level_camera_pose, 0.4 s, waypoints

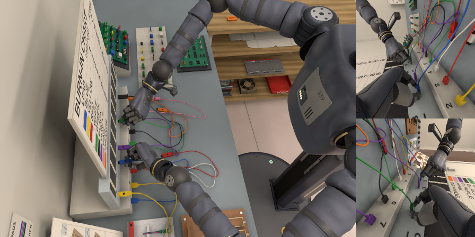R -174 866 533, -80 58 -15, 12 -9 -99, 2, tips 15 35 124, 17 58 125, 7 45 63, -10 43 56, -22 42 51. L -148 865 371, -83 55 -2, 7 7 -99, 1, tips 14 -36 124, 16 -59 126, 7 -45 63, -10 -43 56, -22 -42 51. Base. Camera 992, 2 85 53, 100 -2 0
R456716383420558485512491401002t500500500i500500500m500500500r500500500l500500500 L463716343417555498507507401001t500500500i500500500m500500500r500500500l500500500 B500500500

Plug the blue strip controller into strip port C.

R456717383420558485512491401000t502514495i501486495 L465716343417555498507507401000t501492498i501509497m500500501
